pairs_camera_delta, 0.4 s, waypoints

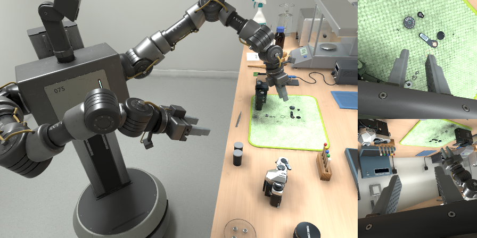R 59 21 739, 80 12 58, -47 -47 74, 52. L 453 -97 1113, 43 79 44, 11 43 -89, 27. Camera 704, -10 -80 -59

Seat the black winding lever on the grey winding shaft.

R: rotation rx=+0.0 ry=+0.0 rz=-0.1 | L: position x=+21 y=+32 z=+9 rotation rx=+9.4 ry=+24.6 rz=+4.2
